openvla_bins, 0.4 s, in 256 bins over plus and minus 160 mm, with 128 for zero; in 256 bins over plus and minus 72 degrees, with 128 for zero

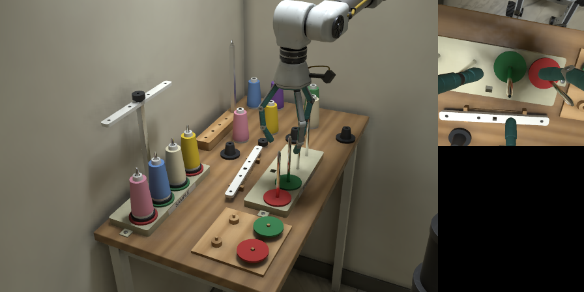R 171 -14 1154, 4 87 49, -74 36 -57, 78, tips 0 -45 200, 39 23 200, -39 23 200. Base. Camera 714, -4 -87 -50

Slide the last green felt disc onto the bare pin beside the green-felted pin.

106 163 82 128 128 128 119 128 127 128 130 129 128 128 128 128 128 128 128
